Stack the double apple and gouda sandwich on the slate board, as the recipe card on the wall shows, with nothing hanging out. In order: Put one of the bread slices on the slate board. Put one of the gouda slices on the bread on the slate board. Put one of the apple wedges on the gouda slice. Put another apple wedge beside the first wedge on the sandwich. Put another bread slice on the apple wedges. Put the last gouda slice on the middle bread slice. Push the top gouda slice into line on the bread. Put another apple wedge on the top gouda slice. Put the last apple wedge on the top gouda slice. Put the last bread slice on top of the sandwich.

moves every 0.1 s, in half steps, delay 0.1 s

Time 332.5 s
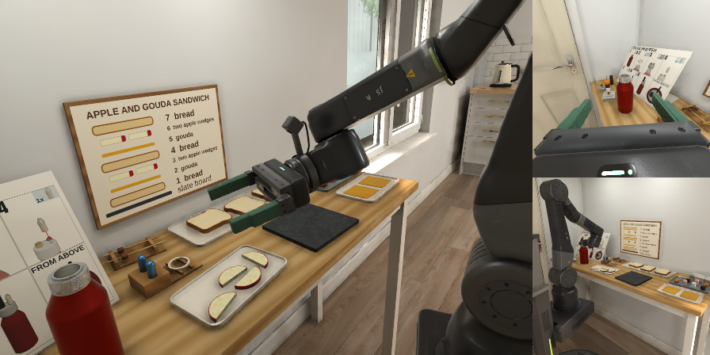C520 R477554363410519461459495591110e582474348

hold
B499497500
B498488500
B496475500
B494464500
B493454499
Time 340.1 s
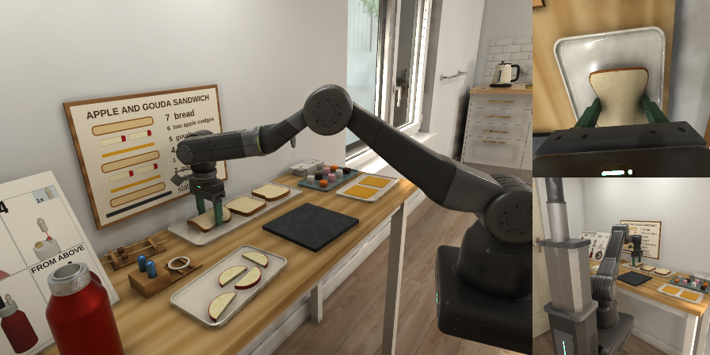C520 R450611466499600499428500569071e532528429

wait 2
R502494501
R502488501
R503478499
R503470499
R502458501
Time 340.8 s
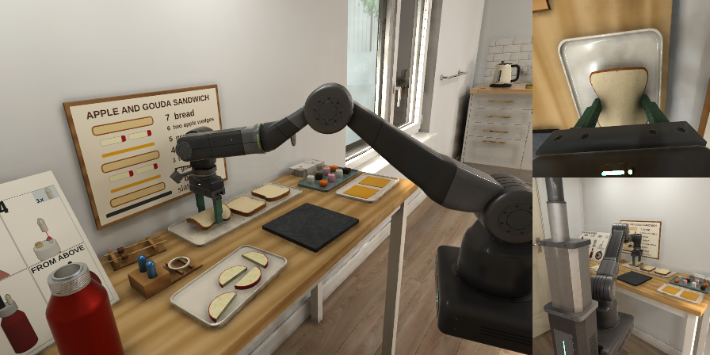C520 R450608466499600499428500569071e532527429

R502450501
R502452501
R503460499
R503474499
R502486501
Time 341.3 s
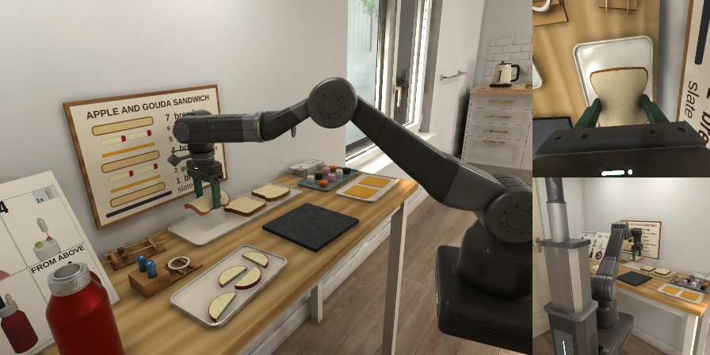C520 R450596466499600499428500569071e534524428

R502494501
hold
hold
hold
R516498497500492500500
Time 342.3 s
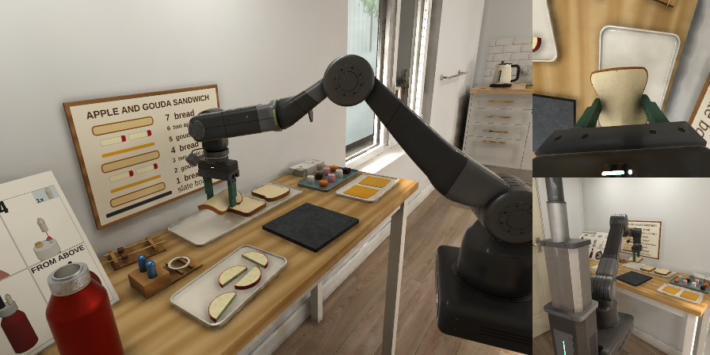C520 R463596463499600498412500547071e542513426

R609504480500436500500
R612504479501434498500
R614506479501434498500
R615506482500434500500
R612506483500436500500
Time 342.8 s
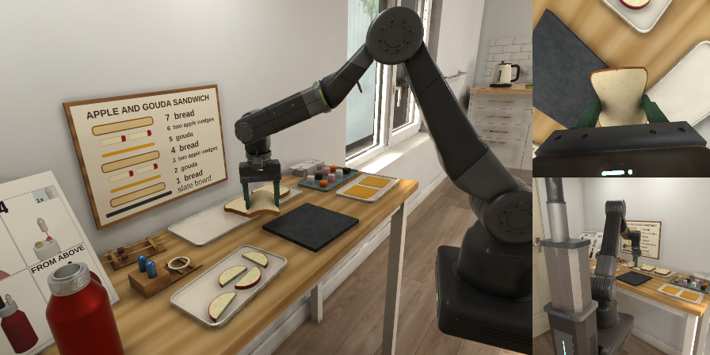C520 R493598457500600498401500487071e562494422

R606508483501438498500
R595510485501444498500
R583510487501454498500
R567512490499462497500
R552516491498472499500
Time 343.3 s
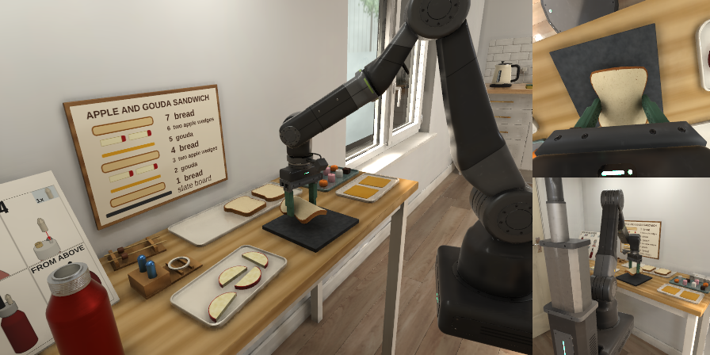C520 R519601453501600499421500439071e580484418

R529524496500484500500
R511528500
R501524498
R500516500
hold
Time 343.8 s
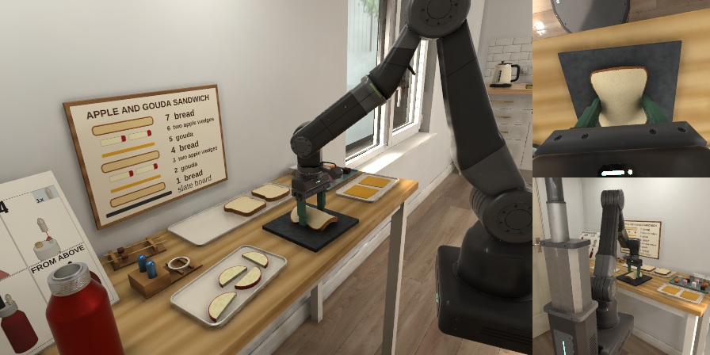C520 R524608452501600499428500430071e580484419

hold
R501500498
hold
hold
R502498501500500500537
hold
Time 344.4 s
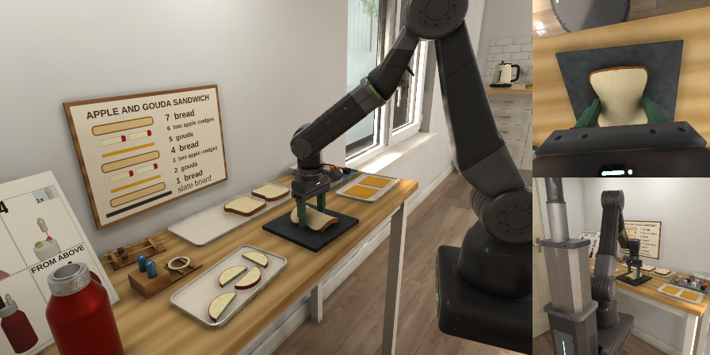C520 R524609452501600499428500431071e579484419

hold
hold
hold
hold
hold
hold
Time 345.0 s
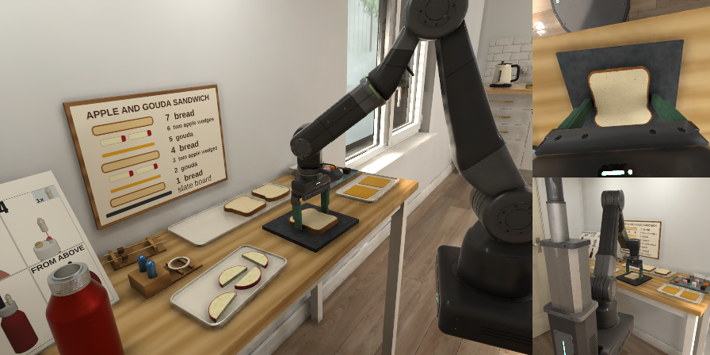C520 R524609452501600499428500431108e579484419

R503480499
R506462502500504500495
R518456515495524496500
R532462530490544492488
R542474543487558493500
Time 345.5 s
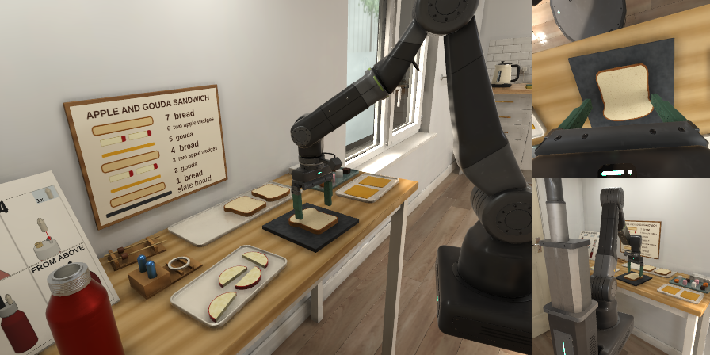C520 R527601455503600496420500440100e583482419

R546484549486566493494
R548490551483568494500
R548494551482568496493
R549496552484568498500
R548496551482568502493
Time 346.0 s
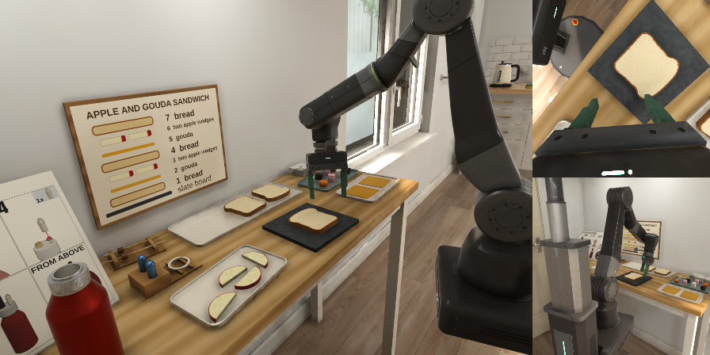C520 R540598469500598479400500500083e588482427

R548496551483570505500
R549496554483570505494
R549496554485568507500
R549496554488568510493
R549496554490568511500
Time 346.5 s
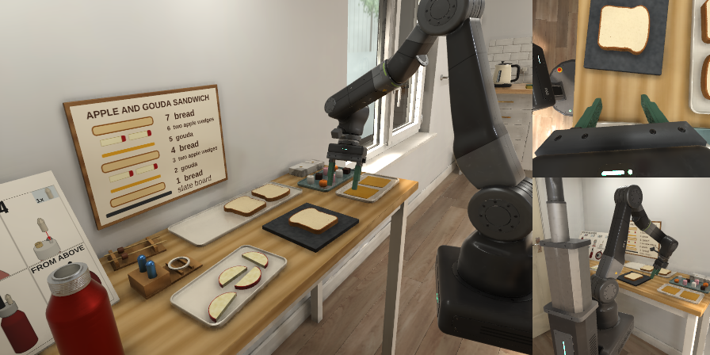C520 R553597484476593471422500563063e597482436

R550496556489568513494
R550498556490568516500
R553498555495568515493
R553496555496568516500
R554496556498568516493
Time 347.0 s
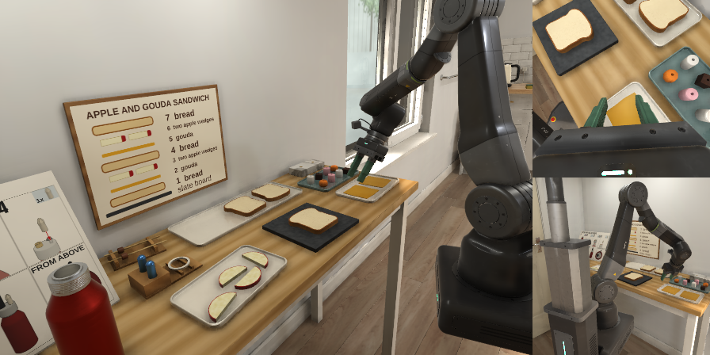C520 R567596500449585488478500597050e608481440

R554498556500570517500
R554498556502568518494
R551502552505564515500
R549504547508560513497
R540506538507548511500
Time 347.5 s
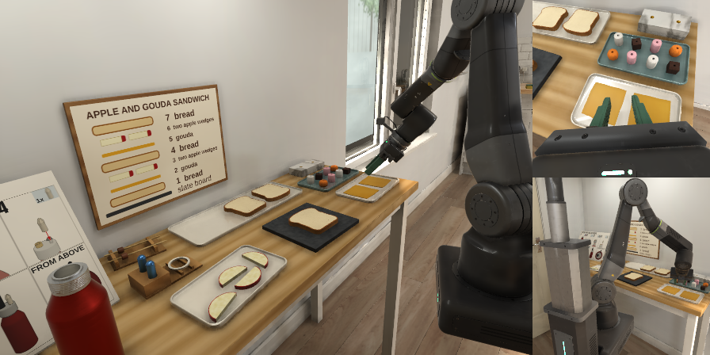C520 R580596514439576523536501593037e616480440

R532510529506536508500
R517516517505524504500
R508516507502512501500
R502510501
hold
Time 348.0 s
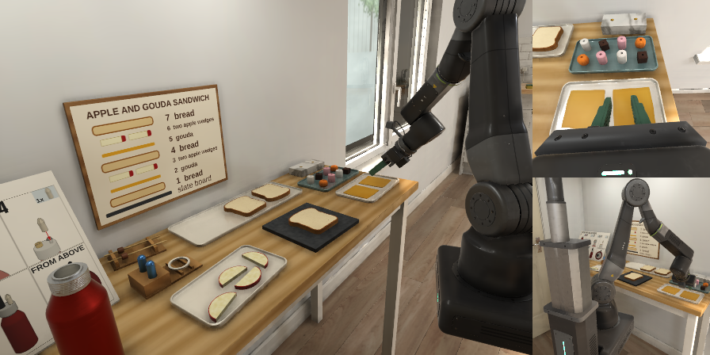C520 R588600522445571544563501578034e619481442

hold
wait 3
R495500496
hold
hold
hold
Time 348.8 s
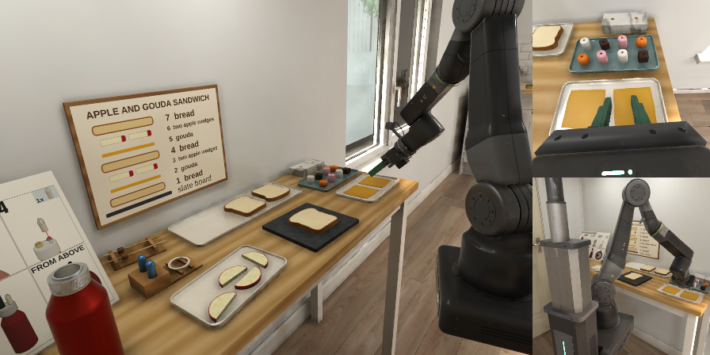C520 R587601521445571544562500578034e618481442

R497512503502502501500
R494526506
R496532505500502500500
R497530501
R499524497
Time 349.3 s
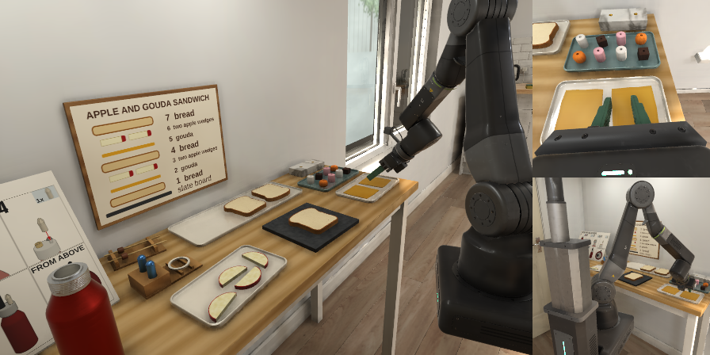C520 R587604522445571545563500577034e618483447

R499518497
R501510498
R501504498
R499504497500500500497
hold
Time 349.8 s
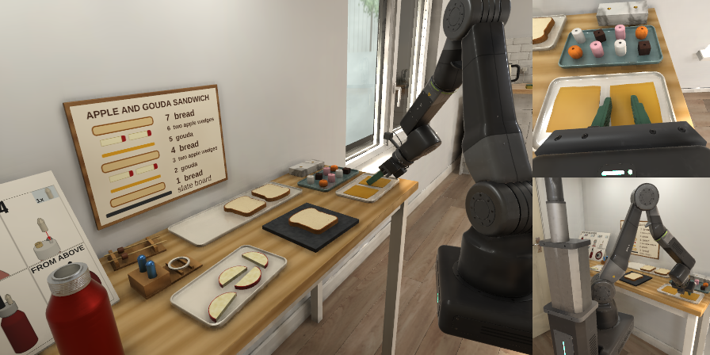C520 R587609522445570545564500577034e618484451

hold
hold
hold
hold
R499504497499500497490
R499504497499500497490
